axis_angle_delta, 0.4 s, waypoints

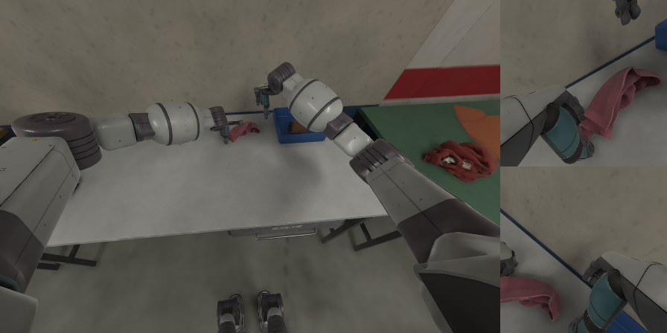R 902 -148 950, 4 1 -100, 99 16 4, 90, tips 21 3 153, 30 113 154, 6 113 154. L 846 65 820, 1 -1 -100, -99 -12 -1, 46, tips 21 -25 153, 30 -91 155, 6 -92 154. Base. Head -6 54. Camera 155 -7 1486, 58 -6 -81, -10 -100 0

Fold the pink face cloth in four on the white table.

right position: 0.1 0.0 0.0; gripper: 9.0; thumb: 0.0 0.0 0.0; index: 0.0 0.0 0.0; middle: 0.0 0.0 0.0
left position: 0.0 0.1 -0.2; rotation: 0.27 -0.95 0.16 0.3; gripper: 3.3; thumb: 0.0 -0.6 0.0; index: 0.0 0.8 0.0; middle: 0.0 0.8 0.0
base: 0.0 0.0 0.0
head: 0.1 -0.1
